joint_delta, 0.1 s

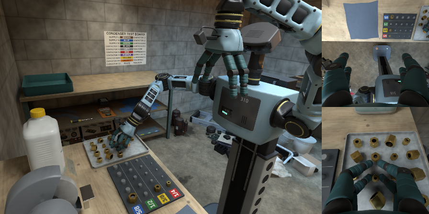R joints 78 67 -94 110 -135 53 -29, 576 -298 33, 64 -2 -77, -3 -100 0, 8, tips 19 -13 130, 19 12 130, -19 15 131, -19 -15 131. L joints 156 15 -132 59 -30 111 -59, 443 158 452, 0 0 -100, 0 -100 0, 112, tips 19 66 131, 19 -66 131, -19 -66 131, -19 66 131. Torso joints 713. Base. Camera 819 489 581, -49 -78 -38, -86 52 5

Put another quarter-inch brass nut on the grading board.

R501500501500502501498492t500502500i500497499m500495498r500504499 B500500500
